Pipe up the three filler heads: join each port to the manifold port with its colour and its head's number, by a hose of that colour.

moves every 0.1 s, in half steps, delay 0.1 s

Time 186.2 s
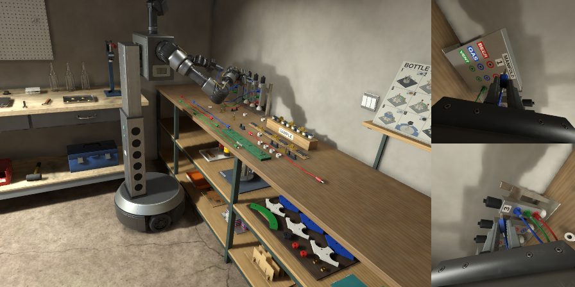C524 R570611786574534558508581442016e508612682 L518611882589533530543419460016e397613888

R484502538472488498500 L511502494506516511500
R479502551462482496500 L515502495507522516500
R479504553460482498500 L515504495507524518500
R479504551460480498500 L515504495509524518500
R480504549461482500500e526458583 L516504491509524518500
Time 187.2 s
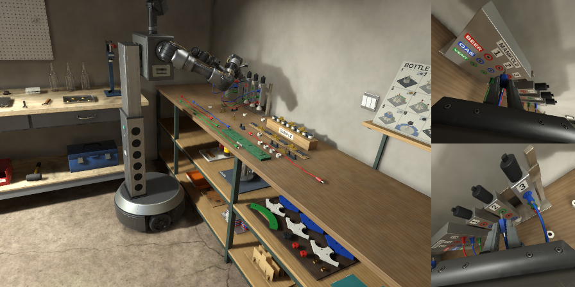C524 R562616805561563548529539413016e517599711 L524615880584553506545435439016e408601891

R500556522460484508500 L515536497503520525500
R505566517461484510500 L515542499500518529500
R507572514461486512500 L516546499500518529500
R510580512462486515500 L517552497498518528500
R510582510465488513500 L517556495499516526500
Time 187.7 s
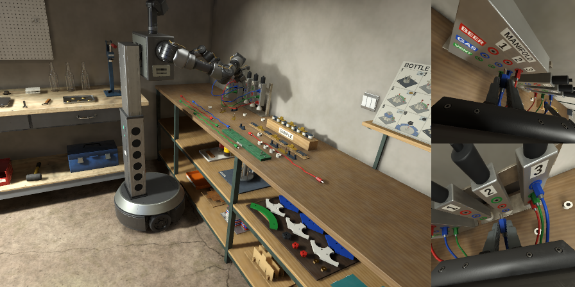C524 R563631810549581533539513409016e516591727 L528624879572569494547445431016e418594889

R513580509472490509500 L520558494498512522500
R513574509480492506500 L520556490499508516500
R515568507489496504500 L523554486
R513558505 L523550486502502502500
R510538502 L514534491
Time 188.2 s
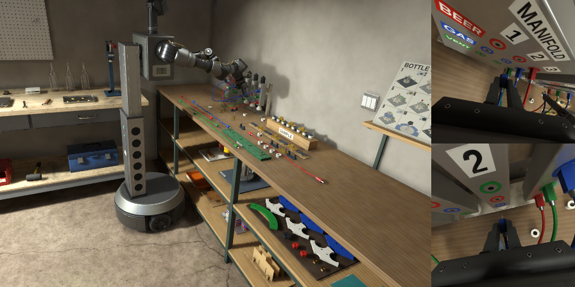C524 R566648812541589520544500410016e512587740 L533637877561578488549451428016e429589882

L507514495
hold
hold
hold
hold
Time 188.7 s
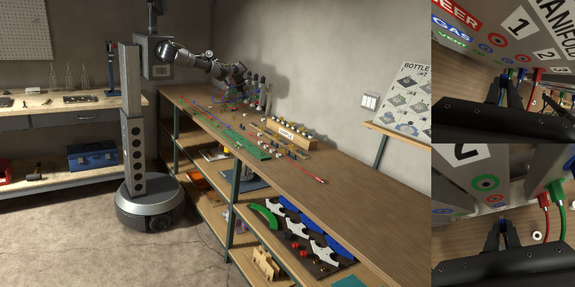C524 R567652812542589520544500410016e511589741 L534640877561578488548451427016e431591879

hold
hold
L500498502
hold
hold
hold
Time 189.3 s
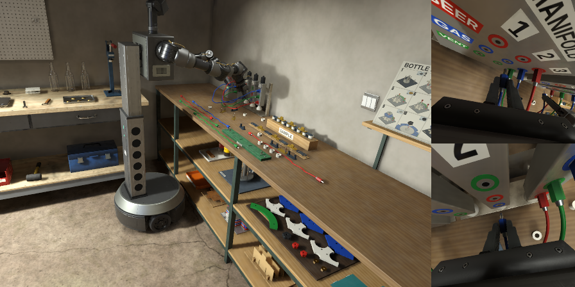C524 R567652812542589520544500410016e511589741 L534640877561578488548451427016e431591880

R507504504507500485500 L507506504507500487500
R513506507513498474500 L513510507511500476500
R515510507516498471500 L515512507514500470500
R515504507513498476500e508524459 L515504507511500474500
R513504507507500485500 L513502507e483516505
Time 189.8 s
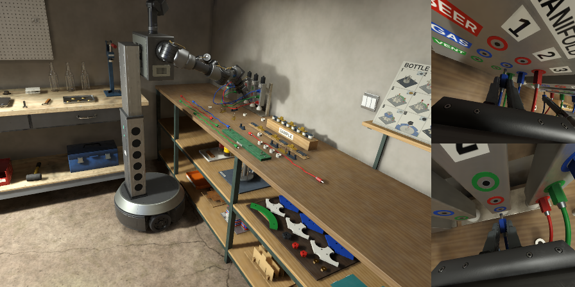C524 R569653813553580527545500410016e512594734 L537642878571570493542450424016e426597881

R513500507504500493500 L513502507504500493500
R516500511 L516500509
R518502510 L519502508
R515502507 L515500507
hold
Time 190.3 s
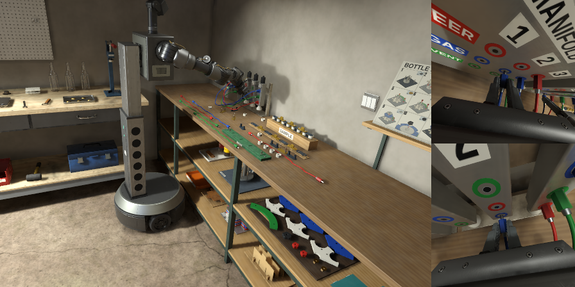C524 R573653815557577528545500410016e513595734 L540642880574567495539450423016e426598881

R507502504502500498500
L507502504
hold
hold
hold
hold
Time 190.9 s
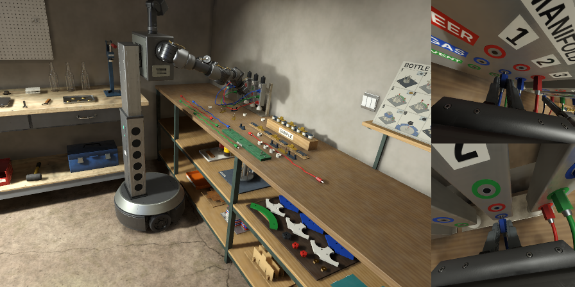C524 R573653815557577529545500411016e512595734 L540642880574567495539450423016e426598880

R515504507 L515504507
R524506511500500498500 L522506513500498498500
R530506514501500496500 L529508516
R536508515 L535510519501496496500
R543510519503502495500 L542510525
R547512520 L544512525501494496500
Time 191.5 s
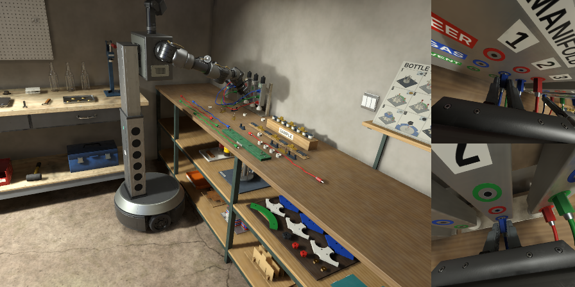C524 R574653816558577528545499411016e511594737 L541642880575566495539450423016e429596878

R542512517 L542512525
R540512516 L540512522
R528508512503502496500 L527510516501496496500
R515504507502500498500 L514506509500498498500
R504502501502500500500 L502502502
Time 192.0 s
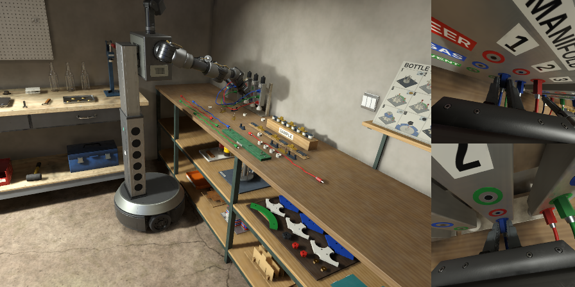C524 R575653816558577528545499411016e511593739 L542642881574567494539450423016e431596877

R495498497500500502500 L493500496500500500500
R493498496 L493500494
hold
hold
hold
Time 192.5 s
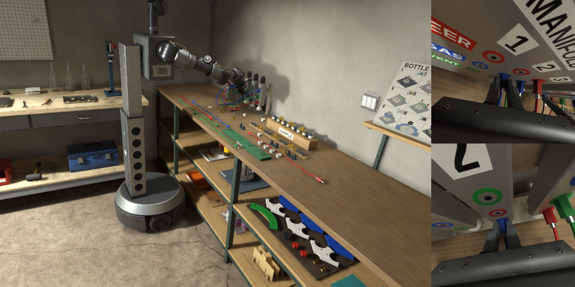C524 R575653816557577528545500411016e512594735 L542642881575566494539450423016e427598880

R495498497500500500510 L493500494500500502510
R493498496500500500509 L493500494500500502509
R493498496
hold
R489492496 L488492500
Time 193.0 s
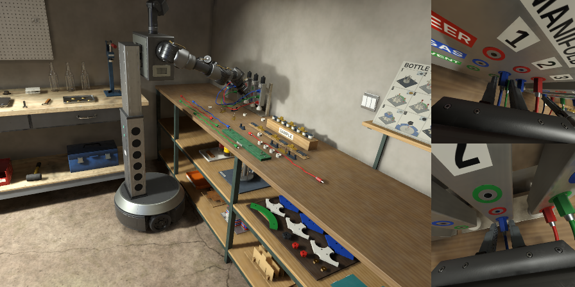C524 R574653816557577528545500411025e512595734 L541642880574567495539450423025e427598880

R476480489 L471480500
R461456480502500500500e517500458 L453462501500500498500
R456430475507502497500e517496455 L442442503499498494500e442496545
R460408476515504497500 L446428505500496490500e440496543
R469398480526506495500 L458424504499490484500e444500536
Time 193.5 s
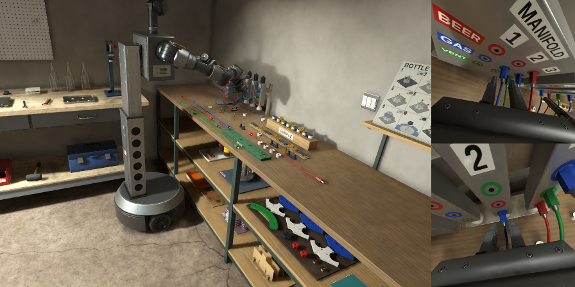C524 R568646813558576529544501410025e514595728 L534636880575566495539450423025e420599885

R481396482534508495500 L471430500500488480500
R489402483536510493500 L480434498499486477500
R494412478538510495500 L482438500498484479500
R497422475539512498500 L482448500496482481500
R501436465539512500500e504512431 L482456500495482483500
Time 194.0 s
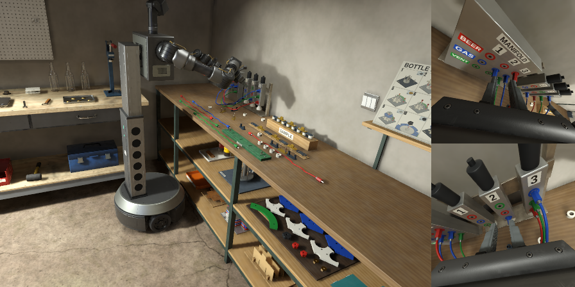C524 R563624808563564543539521410025e517596716 L526620881584554502538443427025e408600891

R506450458538512504500 L482468500493482486500
R514466452537512508500 L481476502492482488500
R517480448537512510500 L483484503489482492500
R520488443536512511500 L483490505489482492500
R520492441536512513500 L481494504489480494500
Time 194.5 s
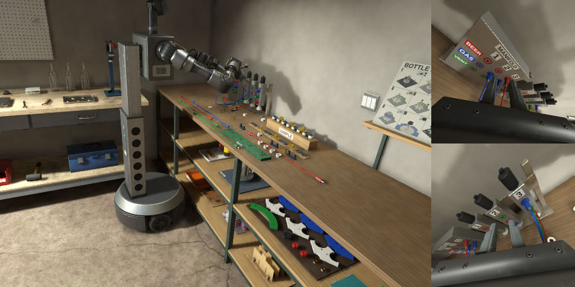C524 R565613799566552554529549418025e516601699 L522613881588545512542435437025e403604892

R522494443534512513500 L481498504489482496500
R519496449531510510500e481518433 L483496503489484496500
R514498460523508509500 L489496504493488496500
R509498477513504505500
hold
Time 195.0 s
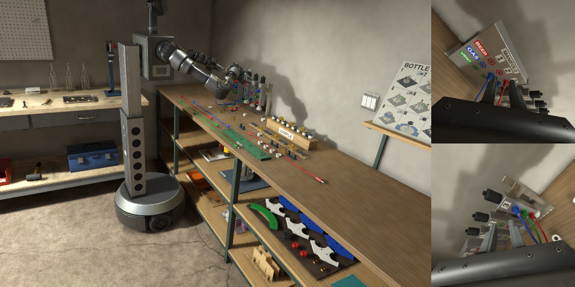C524 R569611786567543561517571431025e512606683 L518611882588543521547428449025e400607891

hold
hold
hold
L498500498
B495500500
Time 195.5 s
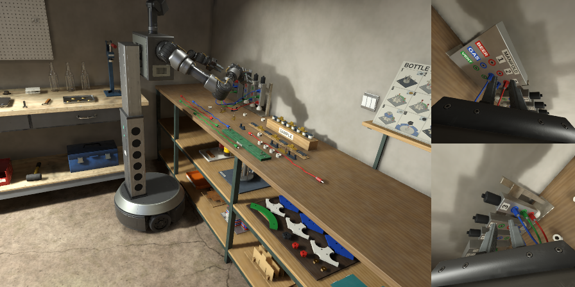C524 R570611785567543561516572433025e512606682 L518612882588543521547428449025e400607891

B483500500
B468500500
B459500500
B461500500
B473500500
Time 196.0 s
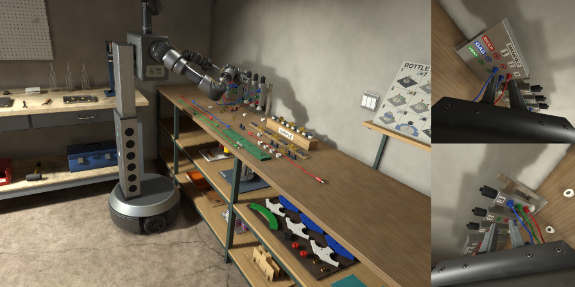C524 R559612779567543561516572433025e502606677 L506612876588543521547428449025e391607886

B489500499
B500500495
B503500489
B502500482
B501500476
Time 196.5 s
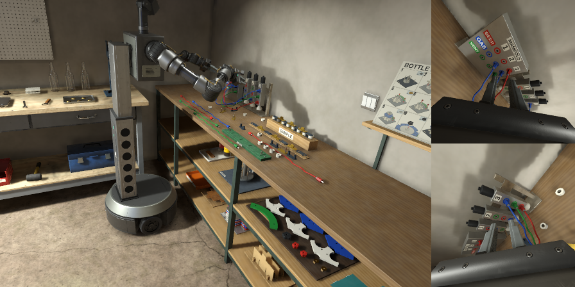C524 R557613775568543560514572432025e496606673 L506613872588543519547428449025e387607882

R490490490 L491490492 B501500469
L501498496 B502500463
B503500457
B503500452
R500502498 B503500446
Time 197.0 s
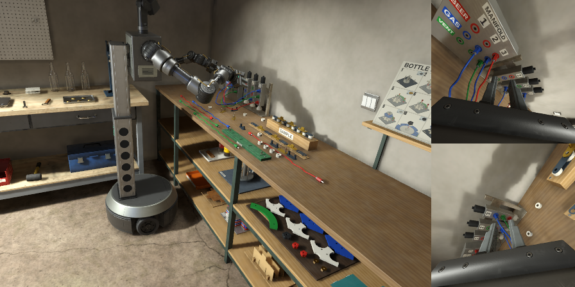C524 R559611751575543551506572431025e488606659 L522612854590543508540428443025e404607880

B503500441
B503500437
R500500498 L500498498 B504500432
L502502498 B504500427
R502500498 B505500423
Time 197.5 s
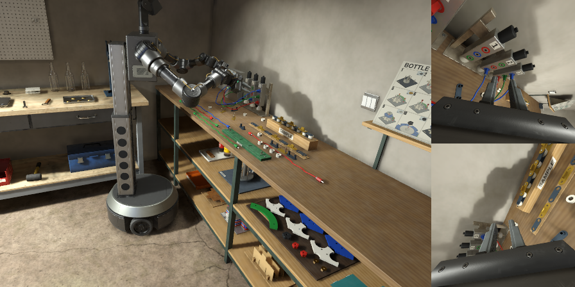C524 R558611709584543533491572431025e470606636 L544611818590543489526428436025e434607870

B505500421
B505500417
L498498498 B504500415
R498500500 B505500412
B505500411
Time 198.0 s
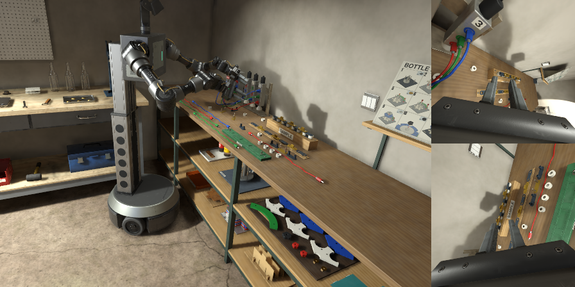C524 R543611657590543508471572437025e438606613 L561612765583543463507428431025e470607847

B505500410
B505499408
B506500409
B506500408
B505500409
